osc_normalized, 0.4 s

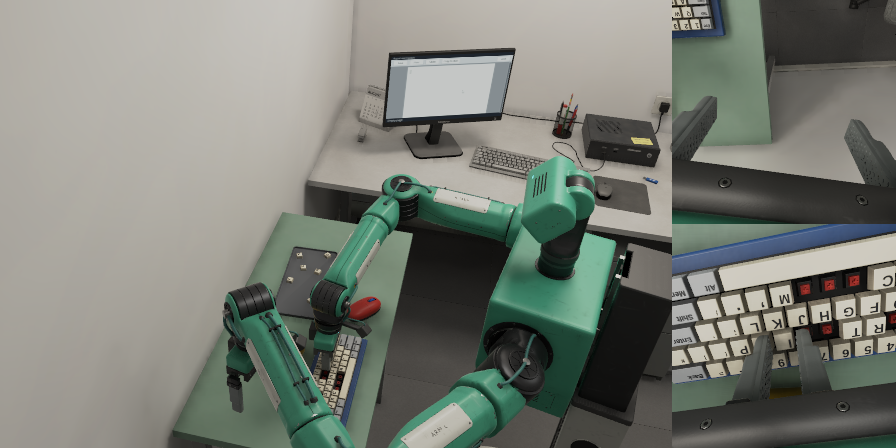R 502 124 48, -1 0 -100, -22 97 0, 21. L 520 430 273, 0 0 -100, 0 100 0, 110. Base. Camera 34 1175 1317, 32 -74 -59, -90 -43 4

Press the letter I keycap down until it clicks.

[-0.007, 0.000, 0.017, -0.004, 0.003, 0.001, 0.99, 0.000, 0.000, 0.000, 0.000, 0.000, 0.000, -1.00, 0.000, 0.000, 0.000]
